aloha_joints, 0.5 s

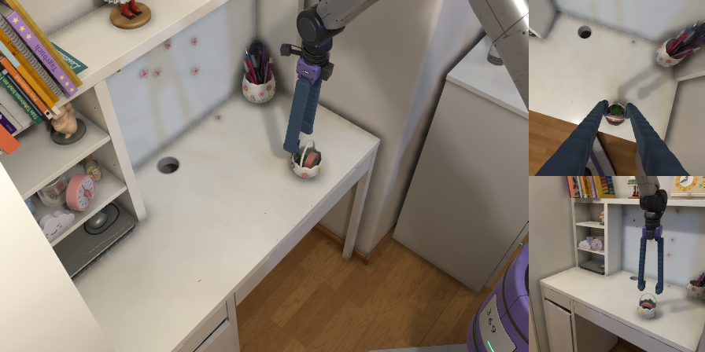R joints 53 46 96 1 32 -19, 504 -622 139, 7 -8 -99, -57 -82 2, 58. Torso joints 225. Camera 678 433 1277, -4 -62 -78, -100 7 0
[0.925, 0.795, 1.682, 0.017, 0.562, -0.336, 0.31, 0.225]

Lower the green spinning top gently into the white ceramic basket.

[0.921, 0.557, 2.111, -0.027, 0.085, -0.287, 0.72, 0.225]
